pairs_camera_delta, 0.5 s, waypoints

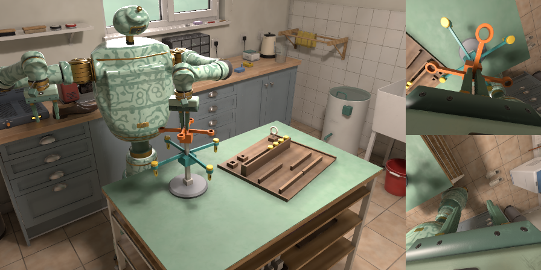R -595 -68 1291, 0 88 48, -93 18 -33, 60. L -71 -35 1336, 1 89 46, -99 -6 13, 7. Base. Camera 904, -1 -88 -47

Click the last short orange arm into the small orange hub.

R: position x=+0 y=+0 z=+0 rotation rx=+0.3 ry=+0.1 rz=-0.3 | L: position x=+1 y=+10 z=+6 rotation rx=-0.1 ry=+0.0 rz=+0.0 grip=-7 | base forward=+0 left=+0 turn_left=+0.0
